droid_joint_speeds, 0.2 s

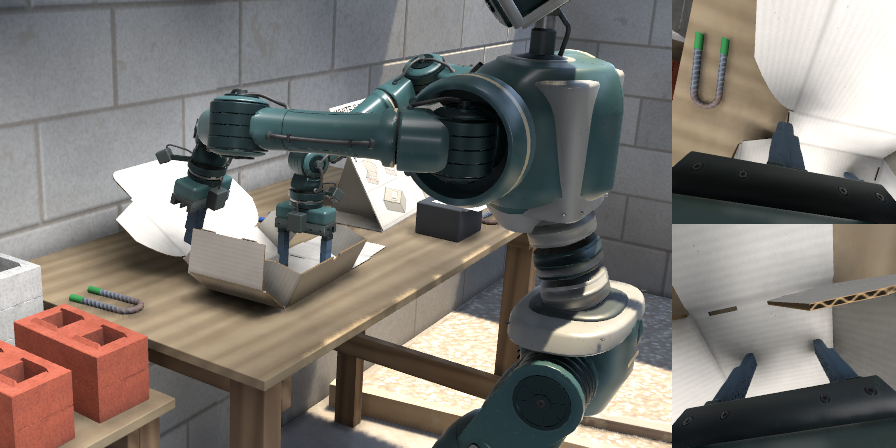R joints 92 14 -120 82 -81 58 -29, 476 -42 796, -2 5 -100, -100 -7 1, 79. L joints 91 24 -105 73 -97 67 -126, 605 138 876, 26 1 -97, 3 -100 0, 0. Torso joints 373. Base. Camera -424 1324 1398, 50 -82 -30, -85 -53 4

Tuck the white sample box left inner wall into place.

[-0.01, 0.00, 0.00, 0.00, -0.01, -0.02, 0.00, 0.28, 0.07, 0.15, -0.03, 0.40, -0.08, 0.04, 0.25, 1.00, 0.000, 0.000, 0.000, 0.00]
